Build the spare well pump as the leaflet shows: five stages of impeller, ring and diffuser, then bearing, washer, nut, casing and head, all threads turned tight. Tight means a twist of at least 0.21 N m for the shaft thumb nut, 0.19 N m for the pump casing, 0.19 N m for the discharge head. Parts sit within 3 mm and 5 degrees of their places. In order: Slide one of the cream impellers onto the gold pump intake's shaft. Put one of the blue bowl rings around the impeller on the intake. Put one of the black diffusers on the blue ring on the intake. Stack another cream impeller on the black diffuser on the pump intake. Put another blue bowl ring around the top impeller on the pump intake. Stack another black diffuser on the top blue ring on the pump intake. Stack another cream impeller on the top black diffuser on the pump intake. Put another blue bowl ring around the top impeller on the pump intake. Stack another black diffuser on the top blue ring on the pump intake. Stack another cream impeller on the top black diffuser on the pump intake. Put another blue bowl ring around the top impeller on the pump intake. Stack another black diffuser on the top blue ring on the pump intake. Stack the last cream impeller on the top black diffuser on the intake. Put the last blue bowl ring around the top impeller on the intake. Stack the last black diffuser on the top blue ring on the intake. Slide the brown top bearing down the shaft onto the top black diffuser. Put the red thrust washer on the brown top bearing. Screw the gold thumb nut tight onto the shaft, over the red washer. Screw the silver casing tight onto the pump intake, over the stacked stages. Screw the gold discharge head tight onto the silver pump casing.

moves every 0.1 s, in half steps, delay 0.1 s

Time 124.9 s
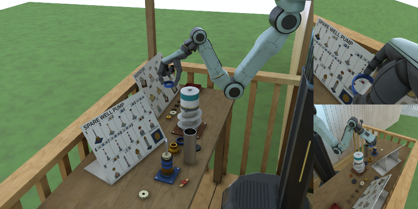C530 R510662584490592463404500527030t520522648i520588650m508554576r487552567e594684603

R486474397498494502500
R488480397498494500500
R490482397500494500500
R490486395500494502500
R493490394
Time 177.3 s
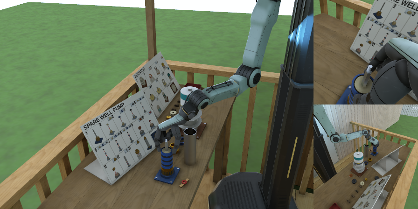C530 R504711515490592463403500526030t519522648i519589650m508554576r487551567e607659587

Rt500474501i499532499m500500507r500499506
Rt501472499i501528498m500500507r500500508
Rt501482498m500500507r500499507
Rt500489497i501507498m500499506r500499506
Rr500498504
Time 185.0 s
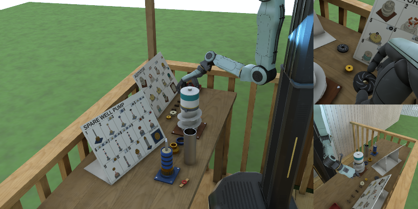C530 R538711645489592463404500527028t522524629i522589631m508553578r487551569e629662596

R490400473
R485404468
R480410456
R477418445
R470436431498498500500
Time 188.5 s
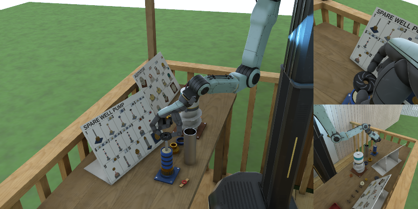C530 R504694515490592462403500526028t522524629i522589631m508554576r486551568e606659586

R502504500501500504500
R502508500502500507500
R502510500
R500508500
R500510500
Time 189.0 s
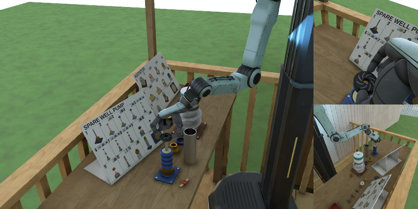C530 R504695515487592463403497526028t522524629i522589631m508554576r486551568e607659586

R500510500
R500510500
R500508500
R500508500
R500510502
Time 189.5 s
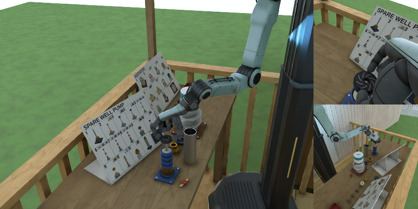C530 R504698515487592463403497526028t522524629i522589631m508554576r486551568e607659587

R500510502
R500508500
R502508500
R502508500
hold
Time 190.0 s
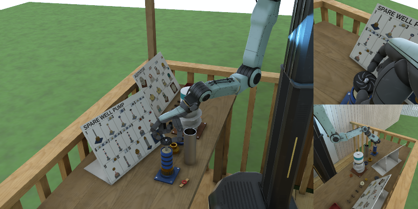C530 R504701515487592463403497526028t522524629i522589631m508554576r486551568e607659587

hold
R500510500
R500520500
R500532500
R500538502
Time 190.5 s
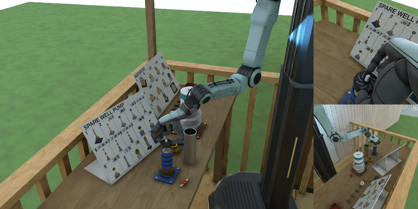C530 R504704515487592463403497526028t522524629i522589631m508554576r486551568e608659587

R500532502
R500522500
R500516500
R500512500
hold
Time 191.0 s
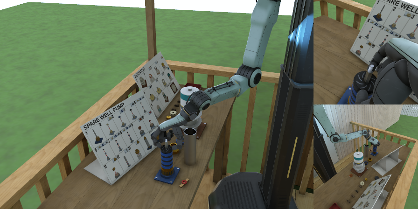C530 R504711515487592463403497526028t522524629i522589631m508554576r486551568e608660587

hold
Rt499506499i501493498
Rt500502499i501497499
Rt500499500i500501500
R500502500
Rt500498500i500501500
Ri500502500
Rt499497503i499504504
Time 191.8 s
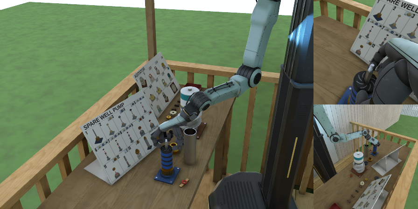C530 R504712515487592463403497526030t522522629i522590631m508554576r486551568e608660587

Rm500500501r500500501
Rt499498503i499501503m500499506r500498505
Ri500499500m500500507r500499506
R500496500m500500507r500499507
R500482500m500500507r500499506
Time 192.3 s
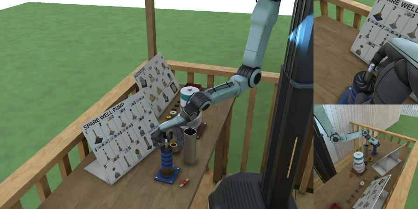C530 R504712515487592463403497526034t521519633i521593635m508553582r487550573e608660587

R500462500m500499506r500498505
R501434502t500501500r500499503
R501416511
R501424539502498500500
R501444572502494499500
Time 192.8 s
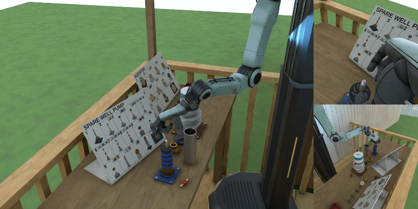C530 R504696517487592463403496526033t521520633i521592634m508552589r487548579e608660587

R502468593502492499500
R501486603502492499500
R503496606502492499500
R503498604502490499500
R503496604502490499500
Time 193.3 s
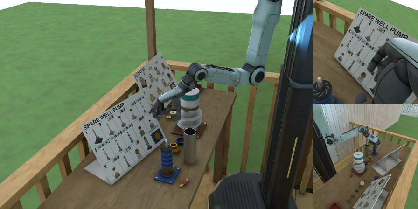C530 R505690546491593464402497517033t521520633i521592634m508552589r487548579e617662598

R503494604502492499500
R506490602502492499500
R506484602502492499500
R506480602504490501500
R506478600504490499500
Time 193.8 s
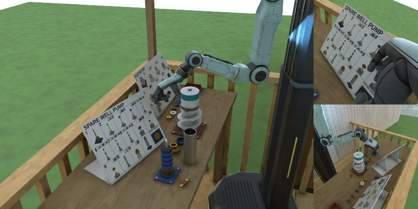C530 R507686575495594465400497508033t521520633i521592634m508552589r487548579e622662601

R508478599503490497500
R508478601502490499500
R509484603504490499500
R509492603505490497500
R512502602503490497500
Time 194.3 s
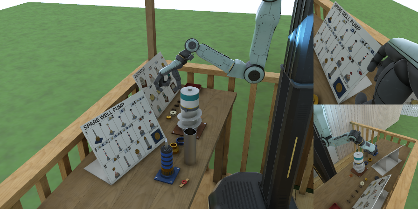C530 R509681600498594467400498499033t521520633i521592634m508552589r487548579e619662603

R512512602502490499500
R512522600504490499500
R515528598505490497500
R516540593503492497500
R514554586502494499500
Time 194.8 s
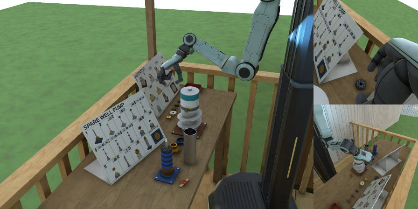C530 R513687628502595469401499489033t521520633i521592634m508552589r487548579e612661609

R511570571502494499500
R510582558504494499500
R507592545504496499500
R506596534
R504600526502498500500
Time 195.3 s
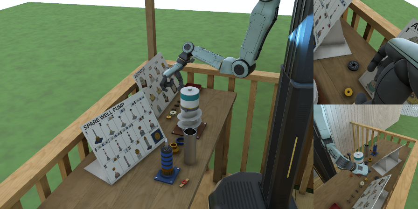C530 R517711645505595470401500484033t521520633i521592634m508552589r487548579e608660616

R502602517
R501600511
R500594506504500501500
R501574502
R500550500
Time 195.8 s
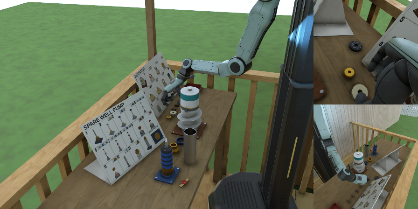C530 R517735648505595470402500483033t521520633i521592634m508552589r487548579e605658620

R499524498
hold
hold
hold
R500508500t501503496i501497496
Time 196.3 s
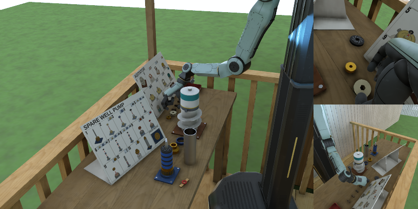C530 R517740648505596471401500483033t521520633i521592634m508552589r487548579e604658621

R500518500t500502500i500498500
R500526500t500500498i500499498
R500528500t500499501
R500522500t500503500i500497498m500500499r500500499
R500516500t500501498i500500499m500500501r500500501
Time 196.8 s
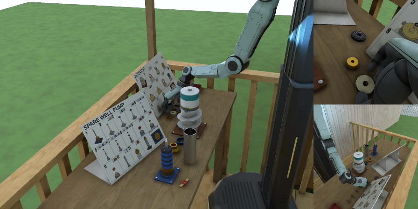C530 R517746648505596471401500483030t521522631i522590631m508552589r487548579e602657622

Rt500501499i500499500r500500501
Rt501504497i501496498m500500498r500500498
Rt501500499i500500499m500501500r500500499
Ri500501500m500500501r500500501
Rt500501500i500499501r500500501
Rt500505500i500495501
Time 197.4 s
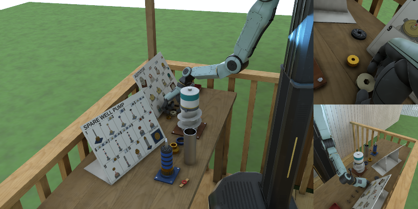C530 R517747648505596471401500483027t522524629i522588630m508553589r487548579e601657623

hold
Rt501504500i501495500
Rt500503500i501494500
Ri501494500
Rt500500499i500497499m500500499
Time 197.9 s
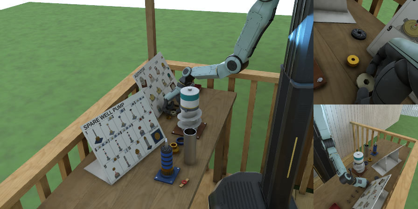C530 R517747648505596471401500483019t522529629i523582631m508552590r487548579e601657623

Rt500504498i500496497m500500496r500500497
R500500500t501507497i501494496r500500496
R500490500m500500496
R498476500t500508497i501491497m500500496r500500497
R499450498m500500496r500500497
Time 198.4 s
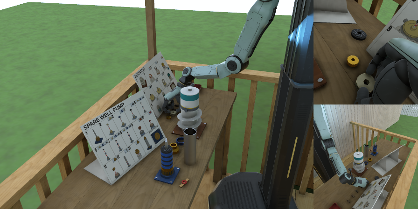C530 R517746648505596471401500483019t523529629i523582631m508552586r487549576e602657622

R497424495m500500496r500500497
R495408488m500500496r500501497
R491400479498502500500
R486402466m500500497r500501497
R479410452498502500500
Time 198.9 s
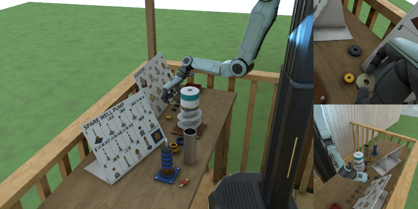C530 R516725646504596471401499484019t522529629i523582631m508553579r487549571e607659616

R471426435498504500500m500501497r500501497
R464440421498506500500
R462458410498506500500
R462472404500506502500
R469478402500508502500
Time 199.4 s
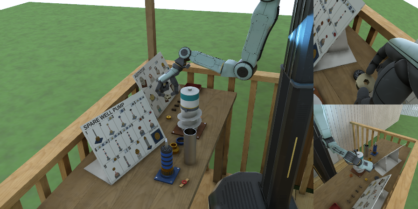C530 R508707627503596471401500488020t522529629i523582631m508554576r487551568e610661610

R476478397500508502500
R484478397500506502500
R493480395500506502500
R501482395500506502500
R508482395500506500500
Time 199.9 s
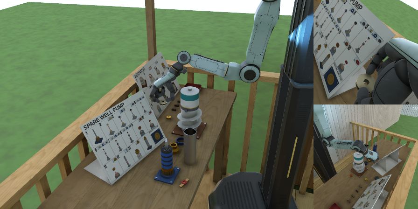C530 R502700596500596472400499496020t522529629i523582631m508554576r487551568e616662603

R513482396500506500500
R513482396502506500500
R513482396500506500500
R511482396498504500500
R508482395498504500500
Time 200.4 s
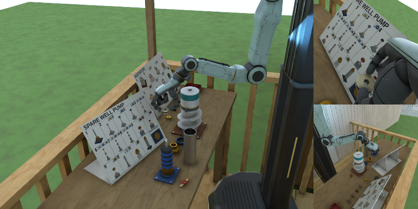C530 R505696570499597474400499502020t522529629i523582631m508554576r487551568e619662601

R505480396498506500500
R501480395498506500500
R499480395498506500500
R495482396496506499500
R493486397496506499500
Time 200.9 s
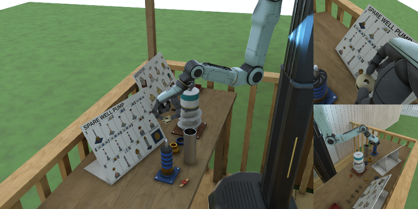C530 R506691541497596473400499507020t522529629i523582631m508554576r487551568e612661595

R492492399496506499500
R494502406
R497518435498502501500
R499528469498502501500
R500520490
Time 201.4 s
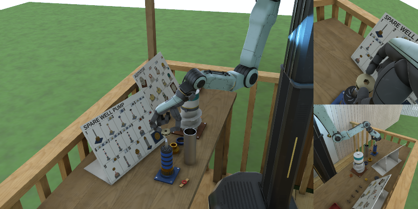C530 R504691516496596472401500512020t522529629i523582631m508554576r487551568e603658584

hold
hold
hold
hold
R500502502498500501500
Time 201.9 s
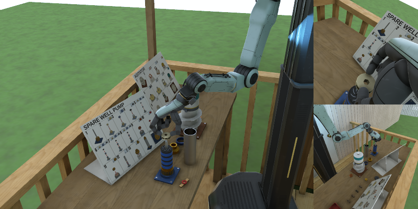C530 R504693514496596471401500513020t522529629i523582631m508554576r487551568e603658584

R501506504491498502500
R501508502489498501500
R500508502
R500510500
R500510500
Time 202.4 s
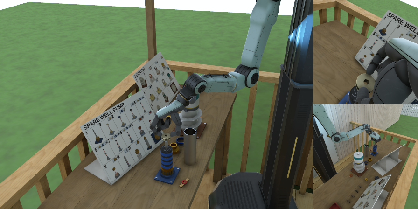C530 R504694515495594466401499512020t522529629i523582631m508554576r487551568e605659586

R500510500
R500510500
R502508500
R502508500
R500510500
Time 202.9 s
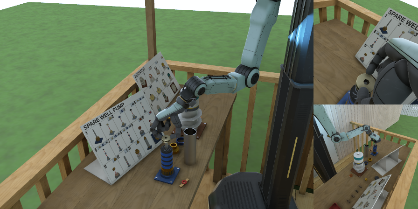C530 R504697515495594466401499512020t522529629i523582631m508554576r487551568e605659586

R500510500
R500510500
R500508500
R500506500
hold
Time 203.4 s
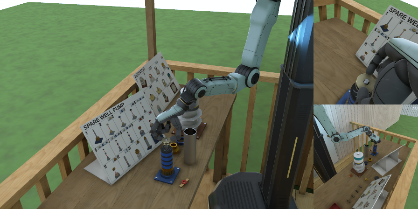C530 R504700515495594466401499512020t522529629i523582631m508554576r487551568e605659587

hold
hold
R500512500
R500524500
R500528500
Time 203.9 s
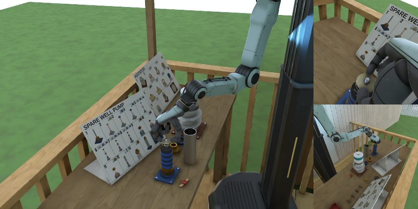C530 R504702515495594466401499512020t522529629i523582631m508554576r487551568e605659587

R500526500
R500522500
R500514500
R500508500
hold
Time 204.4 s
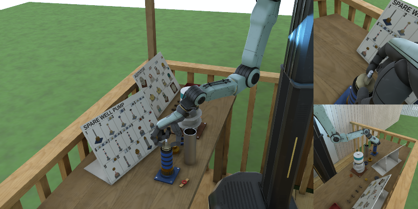C530 R504708514495594466401499512020t522529629i523582631m508554576r487551568e606659587

hold
Rt500506499i501492499r500501500
Rt502500508i499502510m500500502
Rt500485518i497522519m500499506r500499503
Rt497468518i496537516m500499511r500499506
Rt497463509i499532506m500499511r500500508
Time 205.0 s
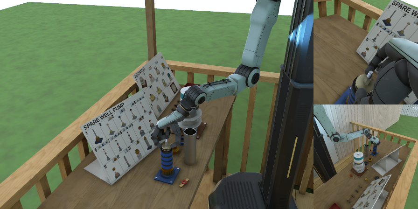C530 R504708515495594466401499512026t524526639i521589644m508553578r487551568e606659587

Rm500500507r500499507
Rt499490498i501508498r500499506
Rt499496499r500498504
hold
Rt500501500i500498500
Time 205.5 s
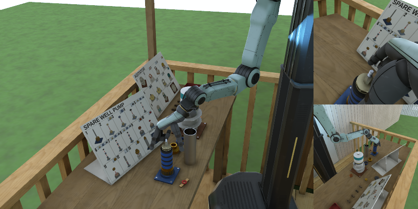C530 R504708515495594466401499512080t520489648i520624649m508552589r487549579e606659587

R500488500t500508501i500491501
R500468500t500511501i500489501
R500440500t500512501i500489501
R500414502t500511500i500490500
R499422522504500499500t500511500i500489500
